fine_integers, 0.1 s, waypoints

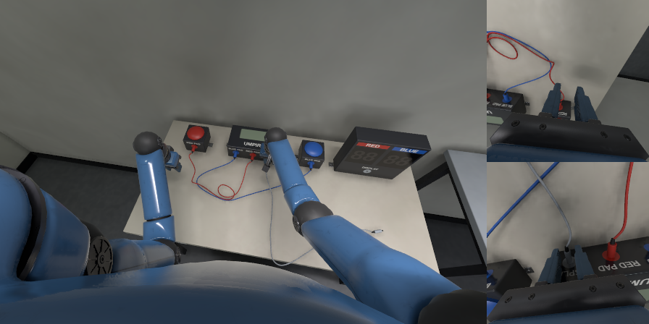R 615 -20 51, 18 1 -98, 0 100 1, 28. L 463 349 143, 21 0 -98, 1 100 0, 28. Base. Camera 98 12 869, 51 9 -85, 17 -99 0
61501,-2029,5115,13,29564,87,2831,46290,34904,14314,87,29258,-52,2849,0,0,0

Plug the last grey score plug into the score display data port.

60516,-2198,6115,15,29566,70,2831,46288,34888,14379,82,29279,-56,2849,58,1,5
